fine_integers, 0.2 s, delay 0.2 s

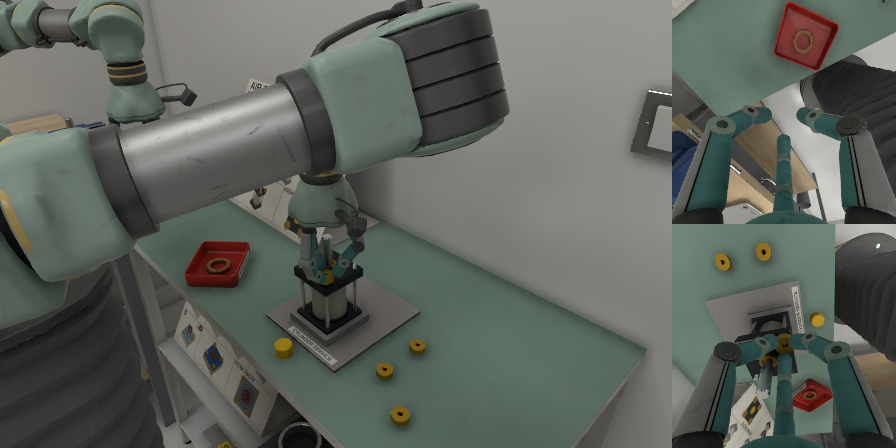R 480 -128 144, 0 0 -100, -71 70 0, 17, tips 0 -17 147, 15 7 146, -14 9 146. L 410 259 219, -1 0 -100, 0 -100 0, 34, tips 0 25 146, 21 -13 147, -22 -13 147. Base. Camera 81 -571 566, 60 63 -50, 71 -70 -3
47997,-12788,14391,-12145,28956,1,1675,0,-1667,14682,1473,675,14607,-1363,883,14629,41048,25920,21934,31377,-32,-84,3416,0,2512,14639,2148,-1251,14684,-2176,-1283,14701,0,0,0

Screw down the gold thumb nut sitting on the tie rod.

48071,-12770,14889,-17025,26424,4,1764,0,-1679,14662,1379,1073,14770,-1439,857,14683,41121,25910,21873,31385,-33,-93,3418,0,2491,14716,2183,-1261,14695,-2162,-1285,14706,2,-6,2
